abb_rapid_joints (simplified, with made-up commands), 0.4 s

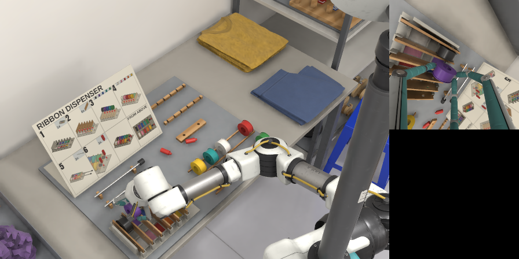R joints 74 -9 -89 92 43 -88 78, 550 305 108, 45 18 -88, 81 33 48, 43, tips 0 -61 200, 9 7 199, -10 6 200. Torso joints 328. Base. Camera -334 449 1449, 61 -26 -75, -40 -92 0
MoveAbsJ [74.5,-8.9,-89.4,92.1,43.3,-88.2,77.9], v10, fine, tool0;
g_MoveTo 43.4;
Set_thumb [0.0,-61.2,199.9];
Set_index [9.2,6.5,199.4];
Set_middle [-9.9,6.3,199.8];
Set_torso [328.2];
Set_base [0.0,0.0,0.0];

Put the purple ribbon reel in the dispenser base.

MoveAbsJ [72.0,-8.8,-93.0,90.0,40.8,-84.4,78.7], v100, fine, tool0;
g_MoveTo 41.2;
Set_thumb [0.0,-58.9,199.9];
Set_index [9.3,5.5,199.5];
Set_middle [-9.9,5.4,199.7];
Set_base [0.0,0.2,0.0];
